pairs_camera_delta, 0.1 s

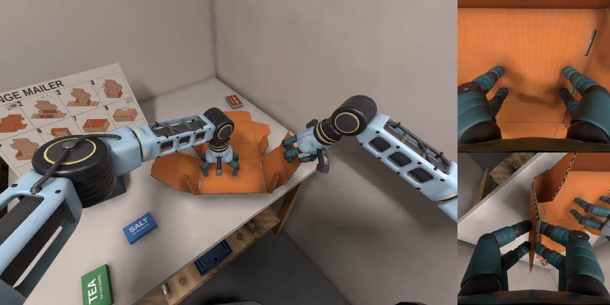R 189 9 598, -31 39 87, -95 -11 -29, 0, tips 19 -9 126, 19 7 125, -19 5 125, -19 -10 127. L -29 58 688, 0 59 81, -100 1 -1, 82, tips 19 49 131, 19 -50 131, -19 -49 131, -19 48 131. Base. Head -6 48. Camera 569, 0 -67 -74

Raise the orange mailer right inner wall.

R: position x=-50 y=-20 z=-16 rotation rx=+3.5 ry=-0.5 rz=-0.2 grip=+32 thumb thumb_x=+0 thumb_y=-14 thumb_z=+7 index index_x=+0 index_y=+20 index_z=+8 middle middle_x=+0 middle_y=+21 middle_z=+8 ring ring_x=+0 ring_y=-15 ring_z=+6 | L: position x=+0 y=+6 z=+6 rotation rx=+0.5 ry=+0.1 rz=+0.0 grip=+5 thumb thumb_x=+0 thumb_y=+1 thumb_z=+0 index index_x=+0 index_y=-5 index_z=+0 middle middle_x=+0 middle_y=+0 middle_z=+0 ring ring_x=+0 ring_y=+0 ring_z=+0 | base forward=+0 left=+0 turn_left=+0.0 | head pan=-0.1 tilt=+0.0
